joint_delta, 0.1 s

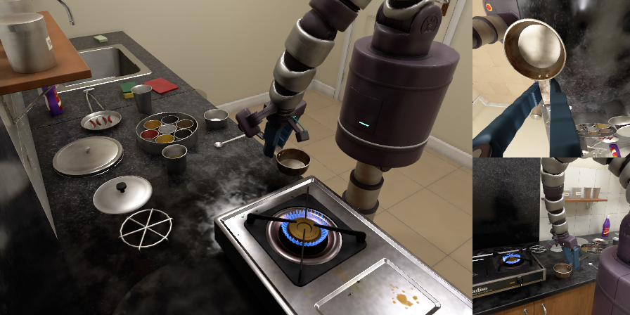R joints 8 16 -26 27 35 11 79, 439 -56 921, -11 -33 -94, 98 12 -16, 16. Torso joints 350. Camera 955 582 1485, -43 -69 -59, -85 53 0

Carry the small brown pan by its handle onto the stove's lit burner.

R497499507502499498491484
